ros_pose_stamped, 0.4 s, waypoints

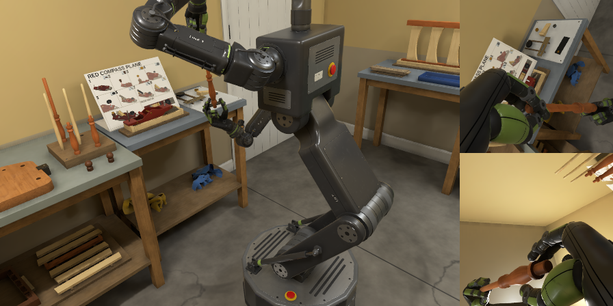R 399 43 945, -5 16 99, 82 58 -5, 32, tips 15 22 124, 24 69 125, 6 69 125, -10 40 66, -22 39 60. L 378 102 1210, 1 10 -100, -77 64 5, 0, tips 15 -51 120, 25 -49 123, 4 -50 124, -10 -43 56, -22 -42 51. Base. Camera -587 1014 1443, 61 -64 -48, -75 -66 -7
right_pose: {position: {x: 0.3993, y: 0.0432, z: 0.9452}, orientation: {x: -0.059, y: -0.059, z: -0.456, w: 0.886}}
right_gripper: {position: 0.0318}
right_thumb: {thumb_x: 0.0152, thumb_y: 0.0224, thumb_z: 0.1240}
right_index: {index_x: 0.0237, index_y: 0.0689, index_z: 0.1250}
right_middle: {middle_x: 0.0059, middle_y: 0.0694, middle_z: 0.1248}
right_ring: {ring_x: -0.0101, ring_y: 0.0399, ring_z: 0.0662}
right_little: {little_x: -0.0218, little_y: 0.0391, little_z: 0.0600}
left_pose: {position: {x: 0.3777, y: 0.1020, z: 1.2104}, orientation: {x: -0.425, y: 0.904, z: 0.041, w: 0.026}}
left_gripper: {position: 0.0000}
left_thumb: {thumb_x: 0.0149, thumb_y: -0.0513, thumb_z: 0.1198}
left_index: {index_x: 0.0247, index_y: -0.0492, index_z: 0.1235}
left_middle: {middle_x: 0.0041, middle_y: -0.0505, middle_z: 0.1236}
left_ring: {ring_x: -0.0101, ring_y: -0.0429, ring_z: 0.0558}
left_little: {little_x: -0.0219, little_y: -0.0421, little_z: 0.0510}
base: {forward: 0.0000, left: 0.0000, turn_left: 0.000}

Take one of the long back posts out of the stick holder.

right_pose: {position: {x: 0.3993, y: 0.0433, z: 0.9452}, orientation: {x: -0.059, y: -0.059, z: -0.456, w: 0.886}}
right_gripper: {position: 0.0246}
right_thumb: {thumb_x: 0.0153, thumb_y: 0.0220, thumb_z: 0.1240}
right_index: {index_x: 0.0237, index_y: 0.0626, index_z: 0.1250}
right_middle: {middle_x: 0.0059, middle_y: 0.0631, middle_z: 0.1249}
right_ring: {ring_x: -0.0102, ring_y: 0.0399, ring_z: 0.0656}
right_little: {little_x: -0.0213, little_y: 0.0386, little_z: 0.0593}
left_pose: {position: {x: 0.3776, y: 0.1019, z: 1.2106}, orientation: {x: -0.425, y: 0.904, z: 0.041, w: 0.026}}
left_thumb: {thumb_x: 0.0185, thumb_y: -0.0681, thumb_z: 0.1105}
left_index: {index_x: 0.0207, index_y: -0.0398, index_z: 0.1189}
left_middle: {middle_x: 0.0049, middle_y: -0.0389, middle_z: 0.1173}
left_ring: {ring_x: -0.0101, ring_y: -0.0426, ring_z: 0.0559}
left_little: {little_x: -0.0213, little_y: -0.0413, little_z: 0.0511}
base: {forward: 0.0001, left: 0.0000, turn_left: 0.000}
